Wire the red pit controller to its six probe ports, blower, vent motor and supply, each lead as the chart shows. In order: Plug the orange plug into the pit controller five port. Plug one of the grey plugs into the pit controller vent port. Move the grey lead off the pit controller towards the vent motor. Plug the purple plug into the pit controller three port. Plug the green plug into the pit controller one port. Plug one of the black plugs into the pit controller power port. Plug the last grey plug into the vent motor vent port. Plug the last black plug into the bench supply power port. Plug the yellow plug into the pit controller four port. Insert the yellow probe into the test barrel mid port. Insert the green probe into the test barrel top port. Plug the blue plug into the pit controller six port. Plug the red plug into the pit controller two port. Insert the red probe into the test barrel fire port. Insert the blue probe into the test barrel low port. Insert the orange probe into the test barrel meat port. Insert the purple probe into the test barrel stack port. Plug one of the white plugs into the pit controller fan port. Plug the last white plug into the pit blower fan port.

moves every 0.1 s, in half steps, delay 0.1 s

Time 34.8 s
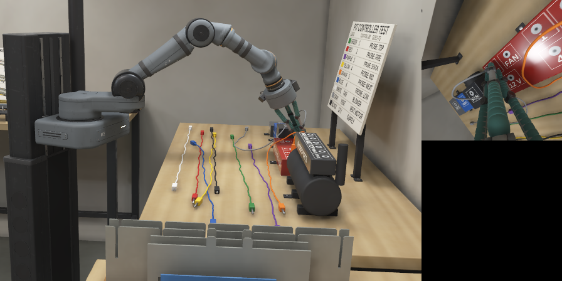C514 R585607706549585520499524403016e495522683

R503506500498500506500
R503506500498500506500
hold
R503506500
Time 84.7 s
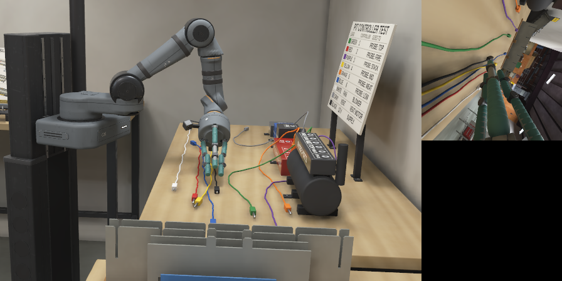C514 R509616615502550413587457477027e494521676

R501500488
R504500475
R503504462
R505508456
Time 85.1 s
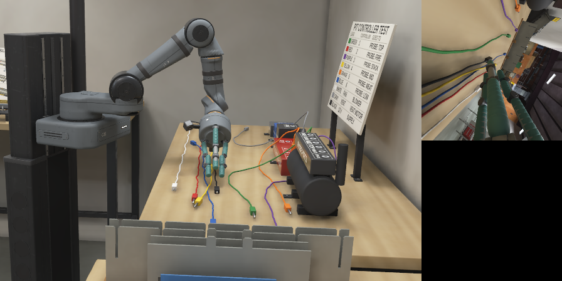C514 R510616611502550413587457477027e494521674

R506514459501502498500
R503522462
R501524476
R502520491
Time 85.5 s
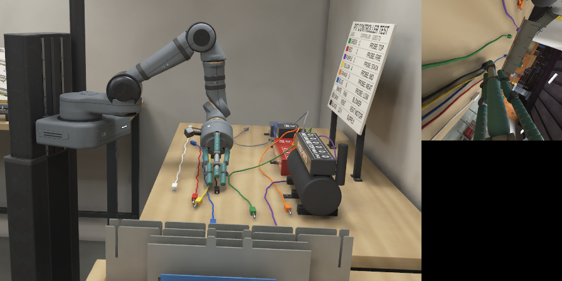C514 R511620603501550414587457476027e496524666

R501514498
R500510500
hold
hold
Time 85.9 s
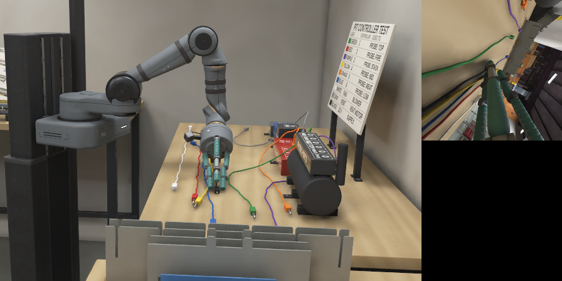C514 R511622602501550413587457476027e498527665

hold
R500502500500500500472
R501502498
hold
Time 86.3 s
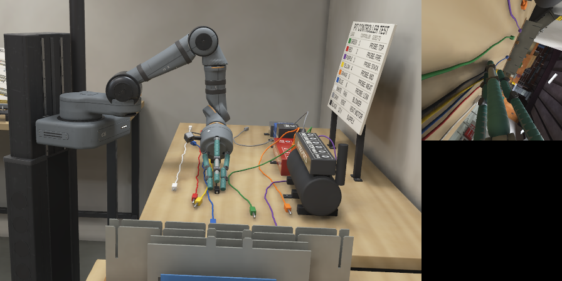C514 R511622602501550413587457476025e498527665

hold
hold
hold
hold
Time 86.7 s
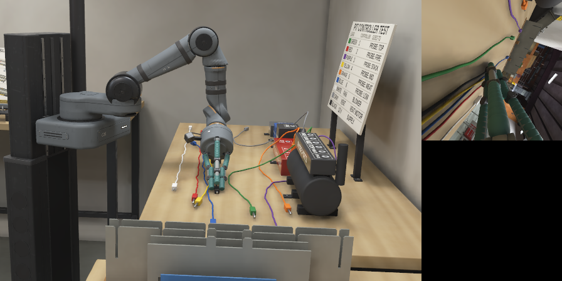C514 R511622602501550414587457476017e498527665

hold
hold
hold
R502482511
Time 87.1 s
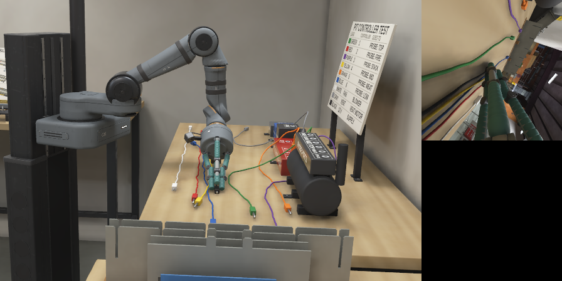C514 R511622602501550414587457476016e498527665

R505464524501500498500
R513456540509506494500
R522456551514512491500
R526462555520514487500
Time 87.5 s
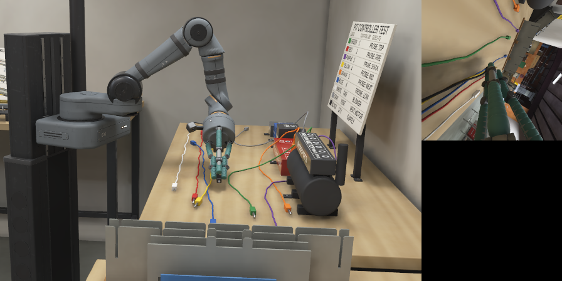C514 R513615608501554416585455472016e493521668

R528470556525516484500
R526476552528518483500
R526480549528518483500
R527482550526518482500
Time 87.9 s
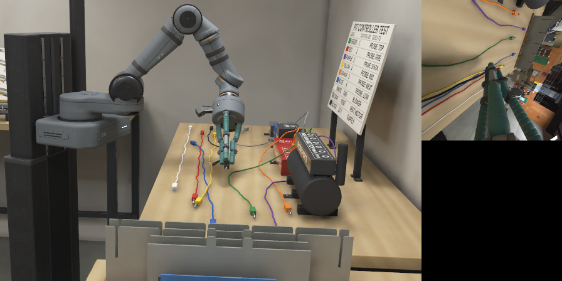C514 R519608621498569428575453453016e485511670

R528482553526518482500
R528480556528518483500
R530480557528518483500
R530480557528518483500
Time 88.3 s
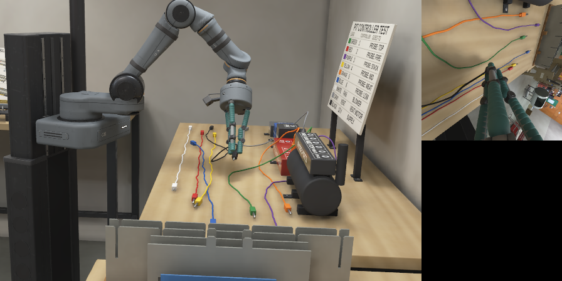C514 R525604633499583444561456433016e479507670

R530480557526516482500
R531480558527516480500
R530480560529518482500
R531480558528518483500
